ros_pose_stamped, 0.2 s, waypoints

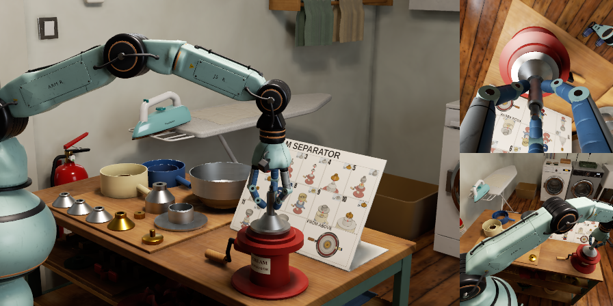R 383 -548 209, 0 2 -100, 0 100 2, 19, tips 0 -19 146, 15 8 147, -15 8 147. Base. Camera -715 -1511 721, 68 68 -26, 71 -71 0
pose: {position: {x: 0.3829, y: -0.5483, z: 0.2090}, orientation: {x: -0.001, y: 1.000, z: 0.010, w: 0.000}}
gripper: {position: 0.0194}
thumb: {thumb_x: 0.0000, thumb_y: -0.0191, thumb_z: 0.1465}
index: {index_x: 0.0148, index_y: 0.0080, index_z: 0.1468}
middle: {middle_x: -0.0153, middle_y: 0.0077, middle_z: 0.1470}
base: {forward: 0.0000, left: 0.0000, turn_left: 0.000}

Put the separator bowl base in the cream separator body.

pose: {position: {x: 0.3830, y: -0.5483, z: 0.2089}, orientation: {x: -0.001, y: 1.000, z: 0.009, w: 0.000}}
gripper: {position: 0.0530}
thumb: {thumb_x: 0.0000, thumb_y: -0.0372, thumb_z: 0.1460}
index: {index_x: 0.0314, index_y: 0.0175, index_z: 0.1463}
middle: {middle_x: -0.0318, middle_y: 0.0182, middle_z: 0.1465}
